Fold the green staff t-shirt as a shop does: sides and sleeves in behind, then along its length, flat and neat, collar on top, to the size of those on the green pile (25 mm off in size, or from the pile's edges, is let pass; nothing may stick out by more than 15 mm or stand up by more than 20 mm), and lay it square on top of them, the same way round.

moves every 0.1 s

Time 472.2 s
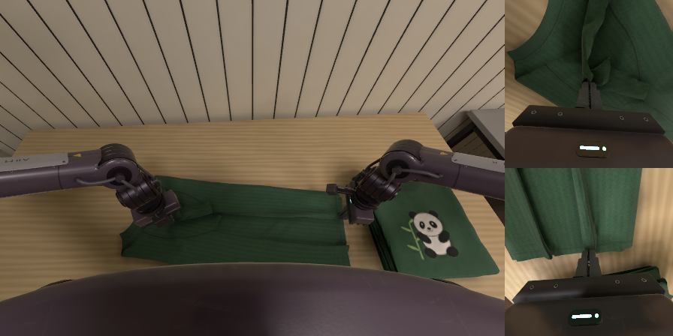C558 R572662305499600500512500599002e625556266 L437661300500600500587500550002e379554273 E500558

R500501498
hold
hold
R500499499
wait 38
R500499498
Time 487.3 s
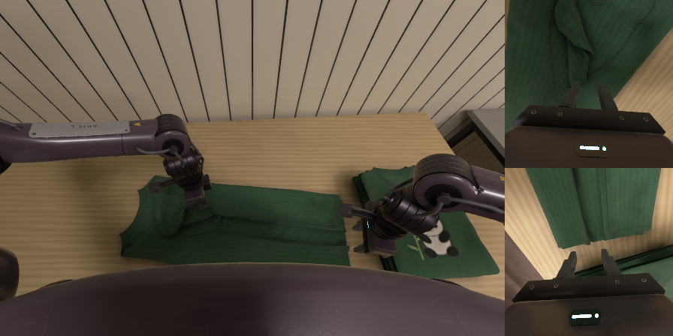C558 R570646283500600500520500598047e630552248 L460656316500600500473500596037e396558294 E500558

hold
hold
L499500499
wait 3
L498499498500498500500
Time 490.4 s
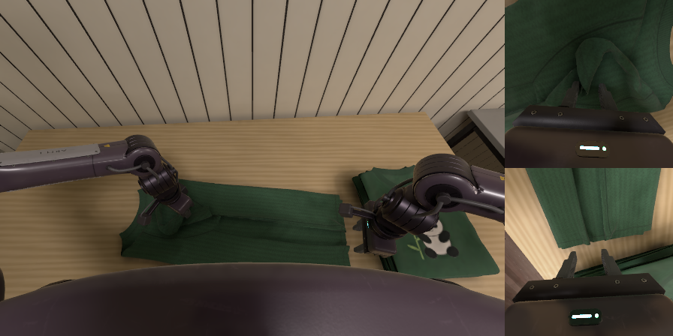C558 R570646283500600500520500598047e630552248 L443666310500600500415500553037e385562281 E500558

hold
L500500499501499500496
hold
L500499499500500500500
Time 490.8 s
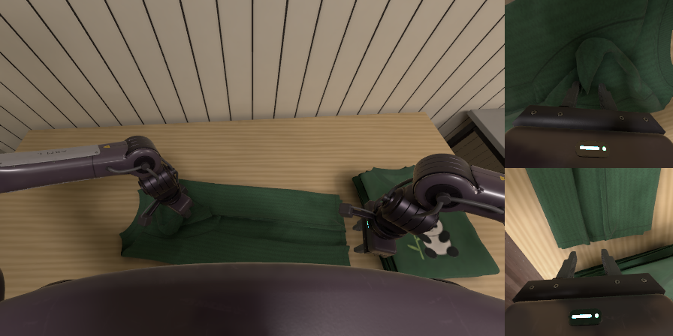C558 R570646283500600500520500598047e630552248 L443666310500600500415500552033e385562281 E500558

L500499499
L500499499500500500496
hold
L500500499500500500495
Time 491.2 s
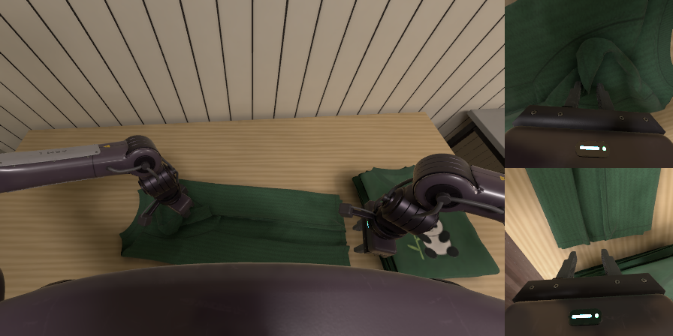C558 R570646283500600500520500598047e630552248 L444666310500600500415500553024e385562281 E500558

hold
L500499499500500500496
L500499499
L501499499501500500495
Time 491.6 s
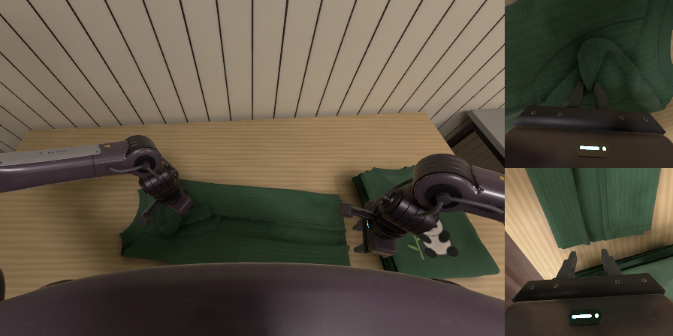C558 R570646283500600500520500598047e630552248 L444666310500600500415500553015e385562281 E500558

hold
L500500499500500500495
L500500499
hold
hold
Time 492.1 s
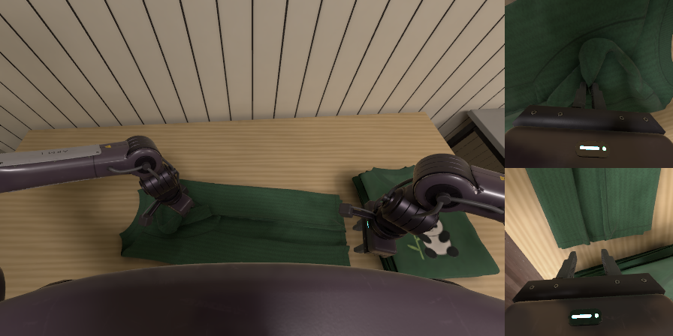C558 R570646283500600500520500598047e630552248 L444666310500600500415500553010e385563281 E500558

L500499499500500500497
hold
L500500499500500500504
L500500499
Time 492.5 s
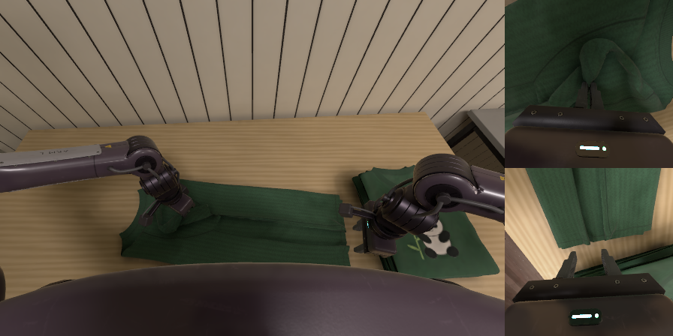C558 R570646283500600500520500598047e630552248 L444666310500600500415500553004e385563281 E500558

L500500499501500500495
hold
hold
L499499499
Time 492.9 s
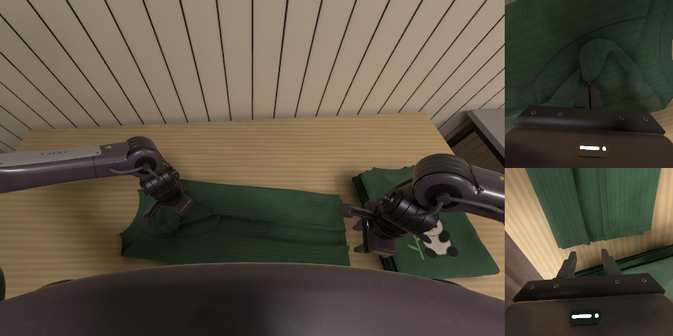C558 R570646283500600500520500598047e630552248 L444666310500600501415499553002e385563281 E500558

hold
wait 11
L500499499
L500498498500502500500
L501496498500504500500
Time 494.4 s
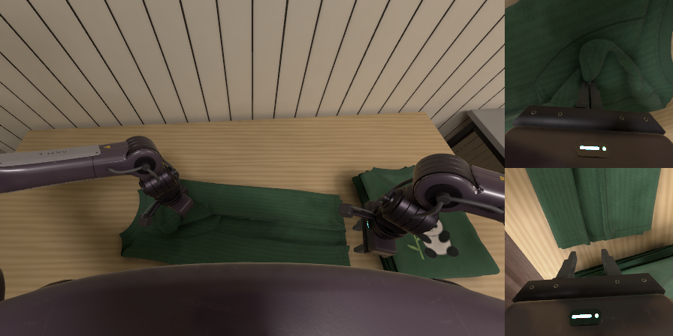C558 R570646283500600500520500598047e630552248 L444665310500600501416499554002e385562281 E500558

L501495498499505500500
L501494497499506500500
L501493497500507500500
L502493497500507499500
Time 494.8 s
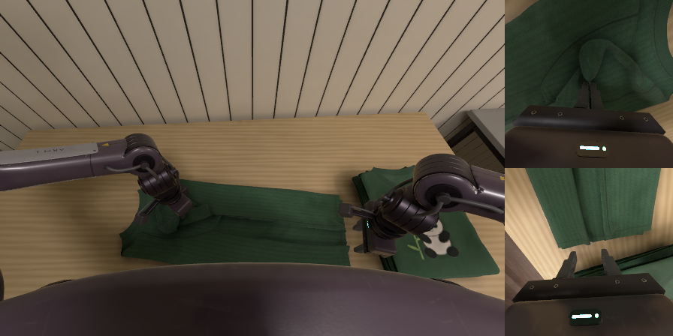C558 R570646283500600500520500598047e630552248 L445663309500600500422500562002e385561281 E500558

L502493496500507499500
L501492496500508500500
L502493497500508500500e501494503
L502494497500506500500
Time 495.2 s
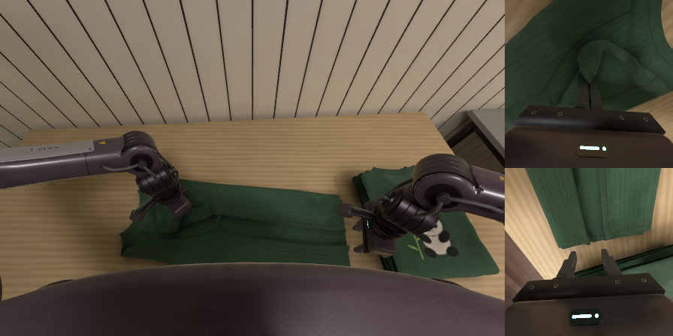C558 R570646283500600500520500598047e630552248 L446660308500600500429500570002e384560281 E500558

L501495497500505500500
L500496498500504500500
L500497498500503500500
hold
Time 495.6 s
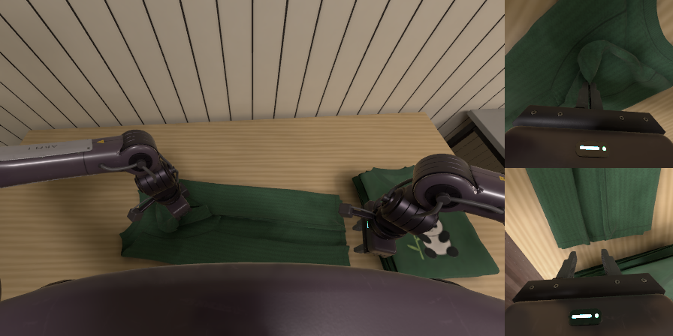C558 R570646283500600500520500598047e630552248 L446659307500600500433500574002e384559281 E500558

L500499499
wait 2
L500499498500501500500
L501499497500503500500
L501499496500506500500
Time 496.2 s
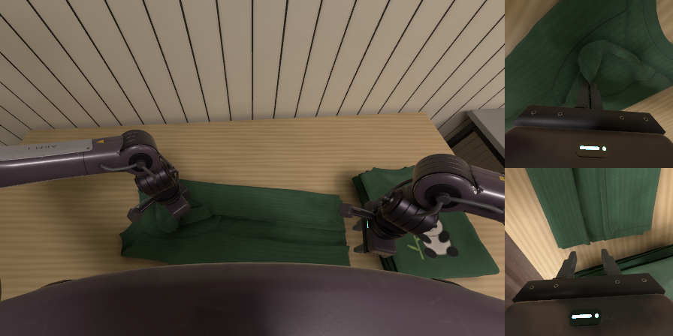C558 R570646283500600500520500598047e630552248 L446658307500600500434500575002e384559281 E500558

L501498494500508500500
L502497493500509500500
L502497492500510500500
L502498492500510500500
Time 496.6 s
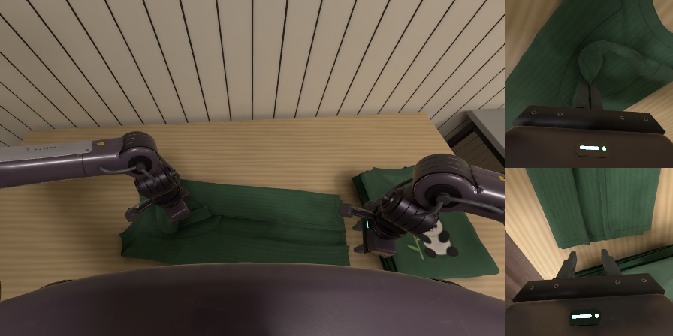C558 R570646283500600500520500598047e630552248 L447657304500600500445500583002e384558281 E500558

L502498492500510500500
L502498492500510500500
L501498492500510500500
L501499493500509500500
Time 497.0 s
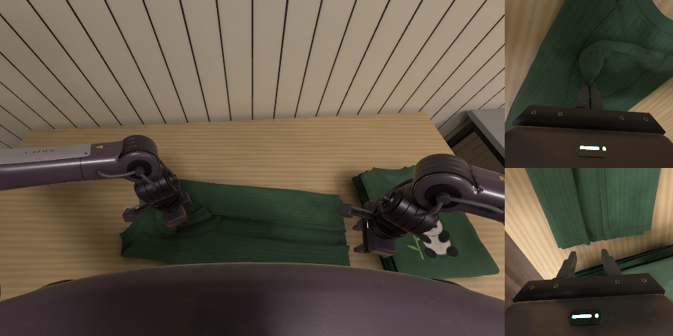C558 R570646283500600500520500598047e630552248 L448657301500600499458501591002e384558280 E500558

L501501493500509500500
L502502492500509500500
L502503491500509500500
L501504491500509500500
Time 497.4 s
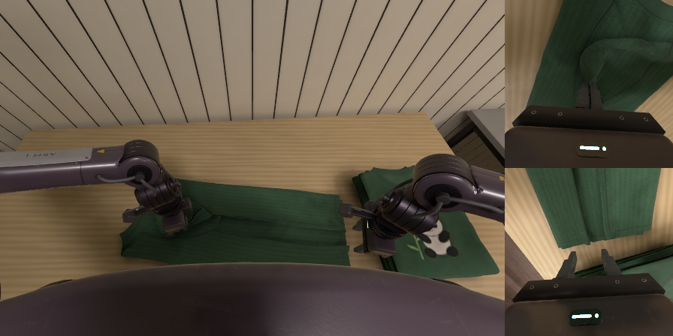C558 R570646283500600500520500598047e630552248 L449658298500600499471501596002e384559280 E500558

L501504491500510500500
L501504492500509500500e501500502
L501504493501508500500e501499502
L501504494501507500500
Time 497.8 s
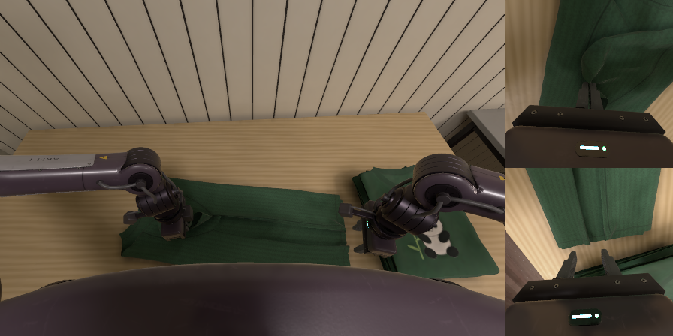C558 R570646283500600500520500598047e630552249 L449660295500600500484500599002e384559281 E500558

L501503494500506500500
L500502495500504500500
L500501497500502500500
hold
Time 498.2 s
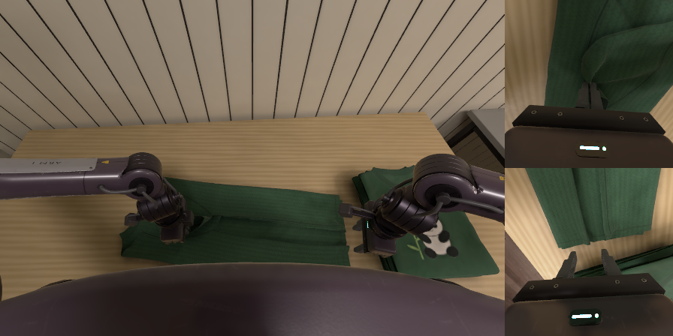C558 R570646283500600500520500598047e630552249 L450661293500600500491500600002e384560281 E500558

L500500499500501500500
hold
hold
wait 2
L499499499
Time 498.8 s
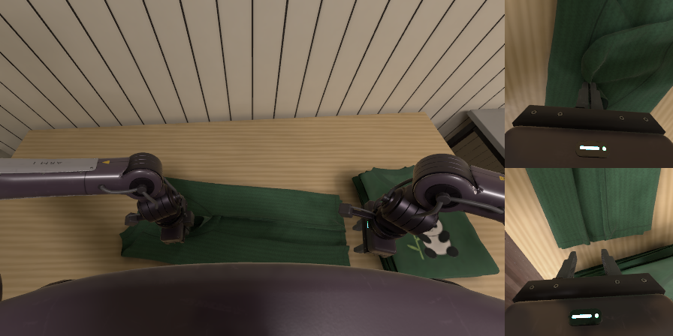C558 R570646283500600500520500598047e630552249 L450661293500600500491500600002e384560281 E500558

L498498499500501500500
L497497499500502500500
L497497499500503499500
L496496498500504499500
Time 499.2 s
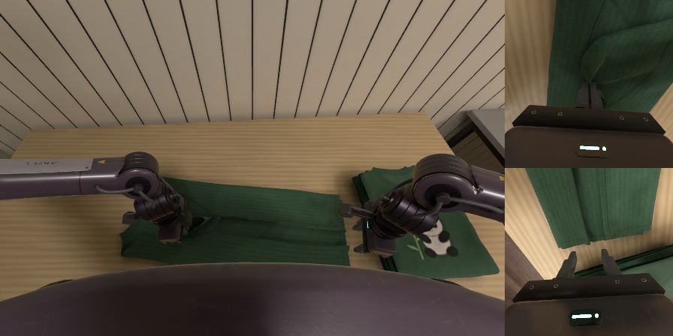C558 R570646283500600500520500598047e630552249 L449660293500600500495500600002e383559280 E500558

L495495498500505500500
L495495498500505500500
L495495499500505500500
L494495499500504500500
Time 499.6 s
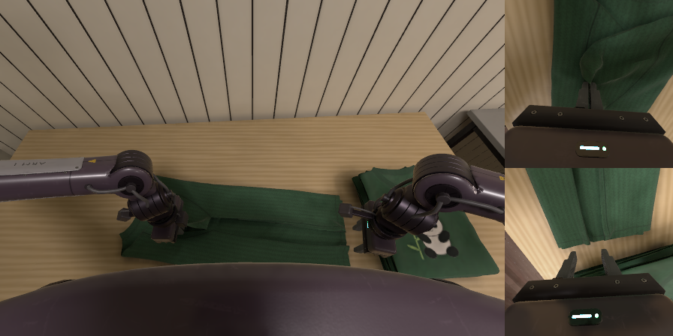C558 R570646283500600500520500598047e630552249 L447658293500600500502500600002e381558277 E500558

L495495499500504500500
L496496498500504500500
L496496498500503500500
L497497499500503500500
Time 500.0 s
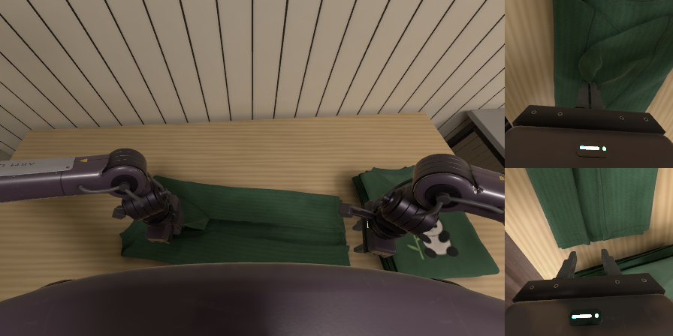C558 R570646283500600500520500598047e630552249 L445656293500600500507500600002e380557275 E500558

L498498499
hold
hold
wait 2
L500501499
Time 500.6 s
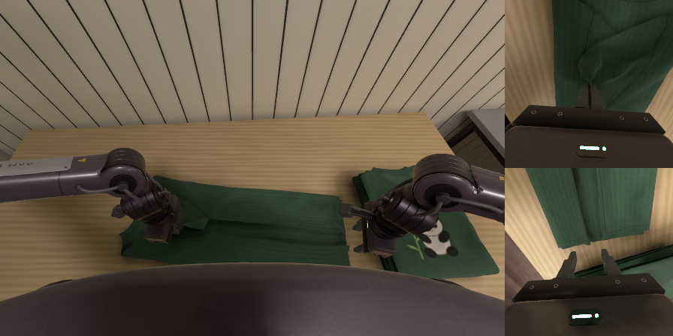C558 R570646283500600500520500598047e630552249 L445656293500600500508500600002e380556275 E500558

L500502500
L501503500
L501504501501501500500
L502505501
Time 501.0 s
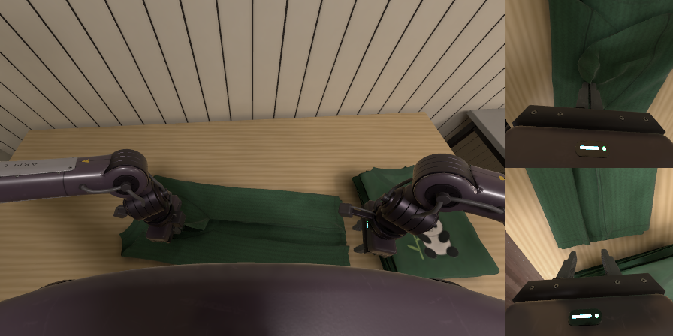C558 R570646283500600500520500598047e630552249 L445658293500600500509500600002e380557275 E500558

L503506501
L502505501
L502505502
L502505501
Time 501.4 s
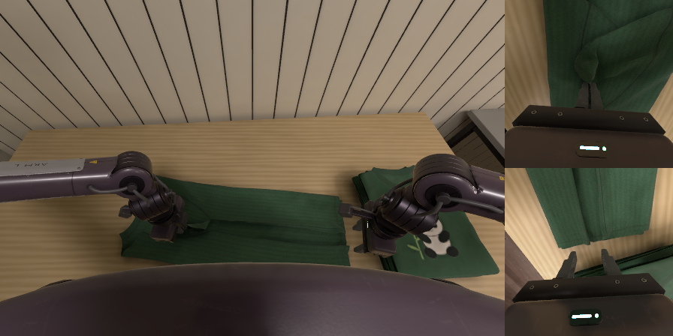C558 R570646283500600500520500598047e630552249 L446660294500600500509500600002e381558277 E500558

L502505501500499500500
L503505501
L503506501501499500500
L503506501501498500500
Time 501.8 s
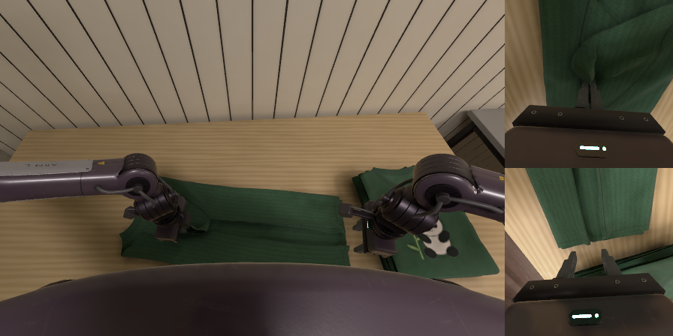C558 R570646283500600500520500598047e630552249 L447663295500600501507499600002e383560279 E500558

L502505501500498500500
L502504501500498500500
L502504501500498500500
L502503500
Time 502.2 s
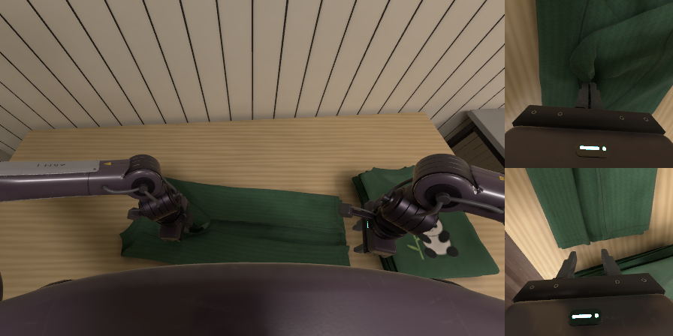C558 R570646283500600500520500598047e630552249 L448665296500600500504500600002e384561280 E500558

L501501500
hold
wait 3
L499500498
L499499498500499500500
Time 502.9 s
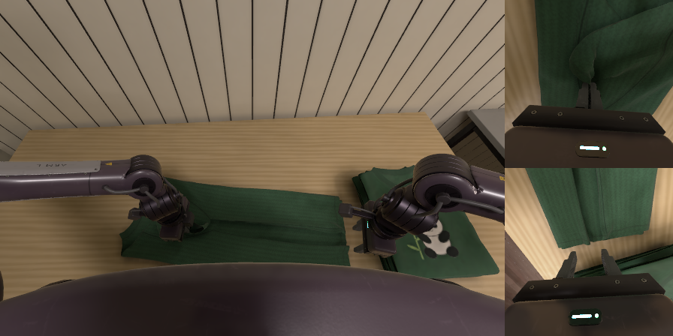C558 R570646283500600500520500598047e630552248 L448665296500600500504500600002e384562280 E500558

L498499497
L498498496
L498498495
L497499495
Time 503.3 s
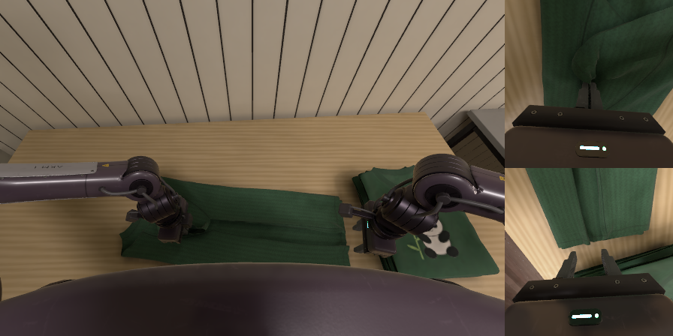C558 R570646283500600500520500598047e630552249 L448665294500600500503500600002e384561279 E500558

L497500495
L497501495e499498499
L497502495e499497500
L496502496
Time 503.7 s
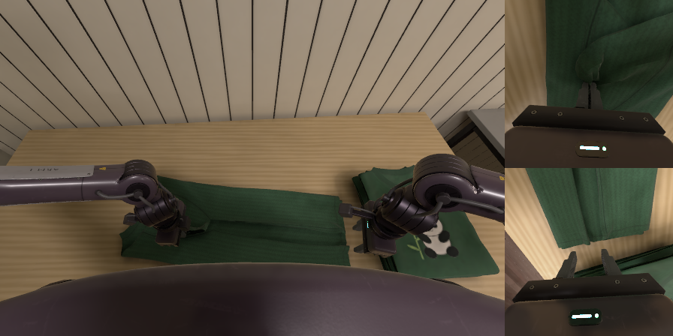C558 R570646283500600500520500598047e630552249 L446666293500600500503500600002e383561278 E500558

L497501496
L498501496
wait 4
L500500499500500500510
L500500499500500500508
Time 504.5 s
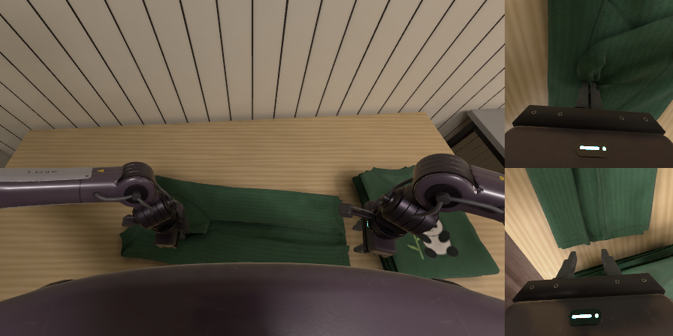C558 R570646283500600500520500598047e630552249 L446666292500600500503500600002e382561278 E500558

hold
hold
hold
hold
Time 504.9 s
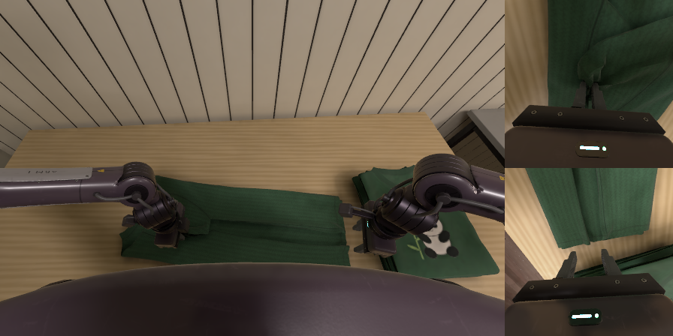C558 R570646283500600500520500598047e630552249 L446666292500600500503500600010e382561278 E500558

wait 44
L499499498500500500506
hold
L499500497500500500512
L499500497
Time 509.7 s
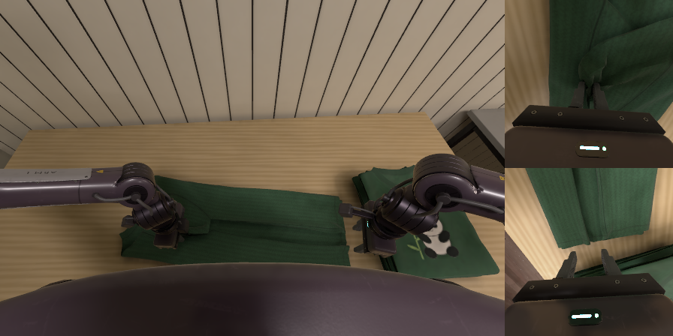C558 R570646283500600500520500598047e630552249 L446666291500600500503500600022e382561277 E500558

L499500496500500500512
L499500496
L499500495500500500506
L499500495
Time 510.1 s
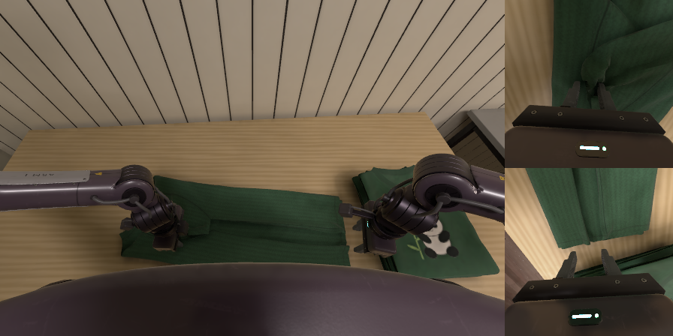C558 R570646283500600500520500598047e630552249 L445666289500600500503500600034e381561276 E500558

L498500495500500500506
L498500496
L499500496
L499500495
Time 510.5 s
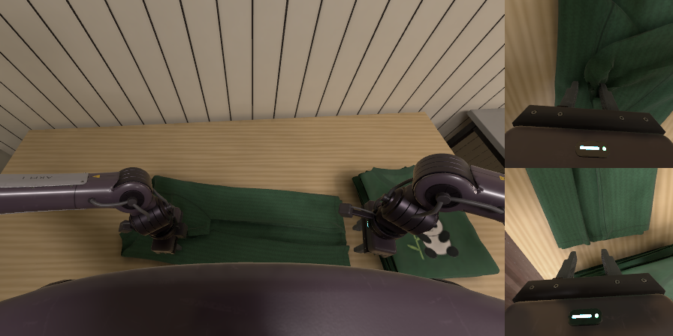C558 R570646283500600500520500598047e630552249 L445666288500600500503500600040e381561275 E500558

L499499494
L499498493
L498497493
L498497495
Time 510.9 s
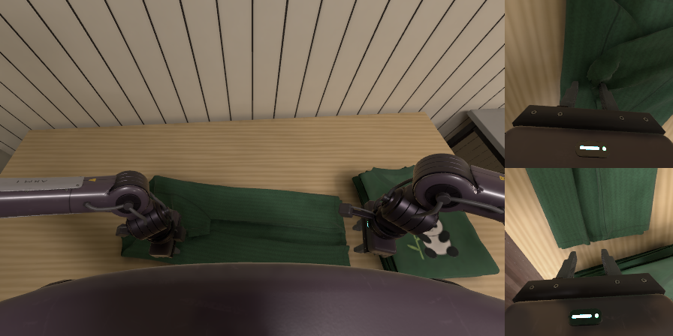C558 R570646283500600500520500598047e630552249 L444666286500600500503500600040e380561274 E500558

L498496497
L498495498500501500500
L497494499
L496492499500502500500
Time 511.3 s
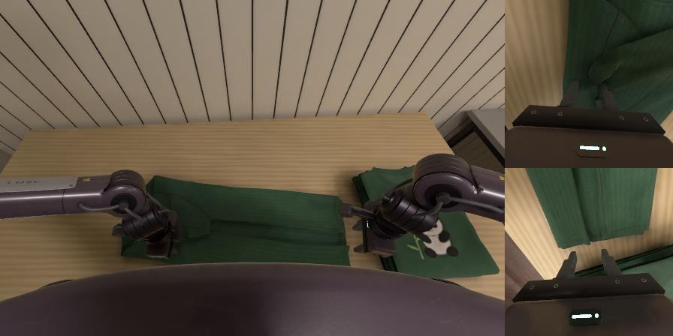C558 R570646283500600500520500598047e630552249 L443663285500600500504500600040e379560272 E500558

L495490500
L494488500500503500500
L494487500500504500500
L494486500500504500500
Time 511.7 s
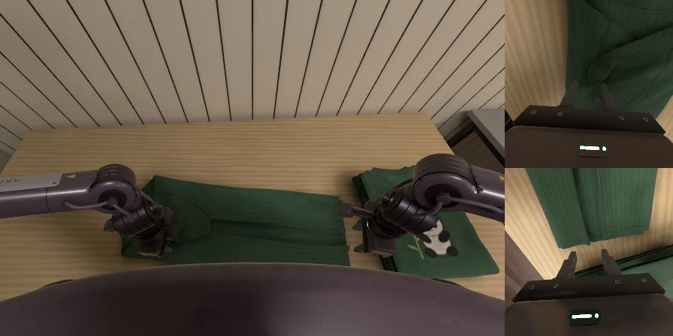C558 R570646283500600500520500598047e630552249 L441658285500600500509500600040e376557269 E500558

L494486499500503500500
L494486500500503500500
L494487500500504500500
L494489500500503500500
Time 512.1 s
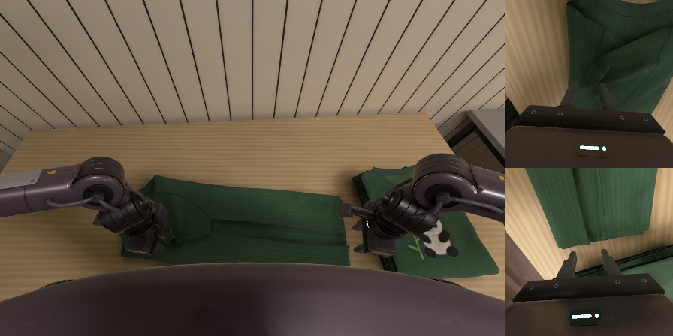C558 R570646283500600500520500598047e630552249 L438652286500600500514500599040e374554264 E500558

L496491499500503500500
L497493499
L498495500500501500500
hold
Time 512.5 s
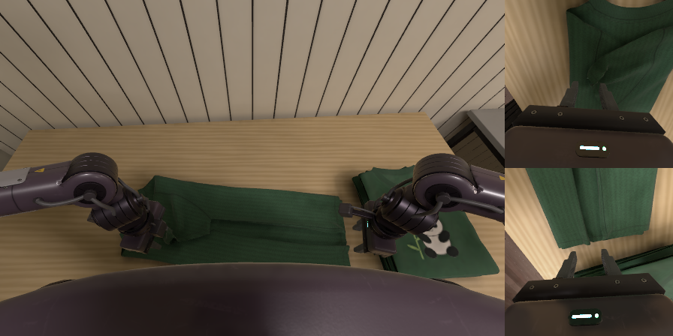C558 R570646283500600500520500598047e630552249 L437650286500600500517500599040e373553262 E500558

hold
hold
L499501499501502500500
L499502499501503500497
L498503498501505499500
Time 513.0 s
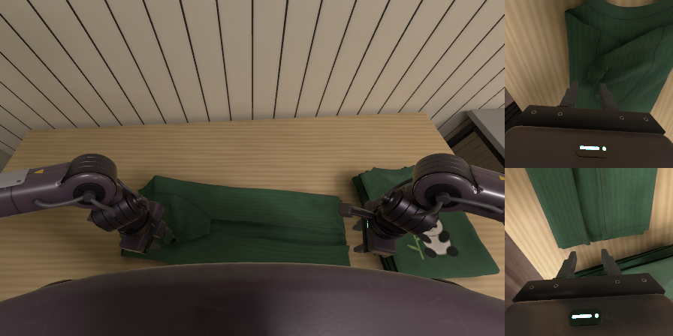C558 R570646283500600500520500598047e630552249 L437650286500600500519500598040e373553261 E500558

L497505499502507499500
L497507499503509499500
L497507499503510499500
L496508499503510499500
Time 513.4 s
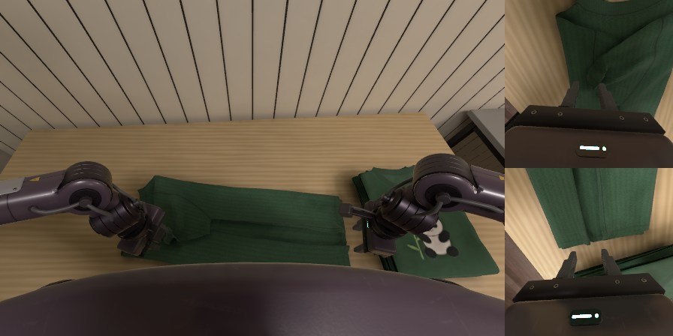C558 R570646283500600500520500598047e630552249 L436653286502600504532496595037e372554257 E500558

L496509499504510499500
L497509499504509499497
L497508499503508499500
L498507499502506499500
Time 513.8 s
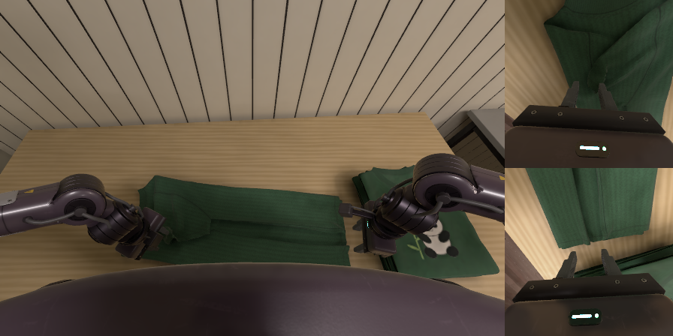C558 R570646283500600500520500598047e630552249 L434657286504600508545491589037e370554252 E500558

L498507499502504499500
L499507499501503500500
L500506499501501500500
L500506499
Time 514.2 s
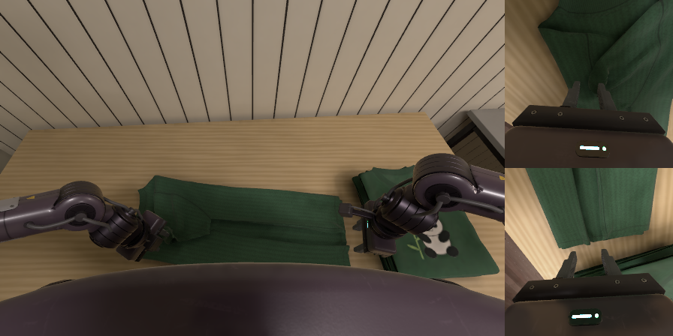C558 R570646283500600500520500598047e630552249 L434660286505599510549489587034e370555251 E500558

L500507499
L500507499500501500500
L500506499
L499506499501501499500
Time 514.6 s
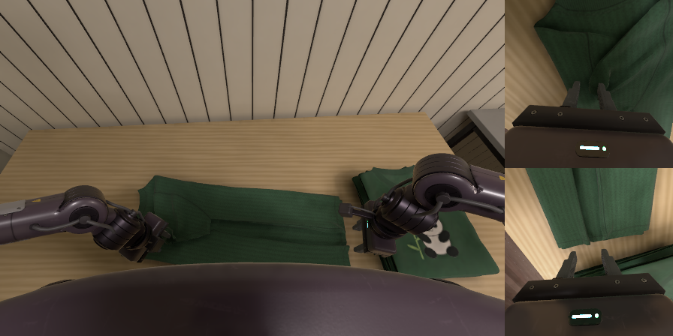C558 R570646283500600500520500598047e630552249 L434663286505599510549489586034e371556252 E500558

L500505499
L500504499
L500504500
hold
